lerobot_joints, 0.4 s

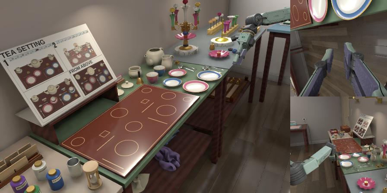R joints 60 102 -80 126 -55 51 60, 600 202 113, 0 70 -72, 0 -72 -70, 21. Torso joints 546. Base. Camera 35 1426 643, 64 -59 -49, -71 -70 -9
{"j1.pos": 60.2, "j2.pos": 101.5, "j3.pos": -80.5, "j4.pos": 126.5, "j5.pos": -54.5, "j6.pos": 50.8, "j7.pos": 59.8, "grip.pos": 17, "t1.pos": 545.6, "forward.pos": 0.0, "left.pos": 0.0, "turn_left.pos": 0.0}

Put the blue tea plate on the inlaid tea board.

{"j1.pos": 67.1, "j2.pos": 105.3, "j3.pos": -86.9, "j4.pos": 133.9, "j5.pos": -65.6, "j6.pos": 30.8, "j7.pos": 75.7, "grip.pos": 17, "t1.pos": 545.6, "forward.pos": 0.0, "left.pos": 0.0, "turn_left.pos": 0.0}
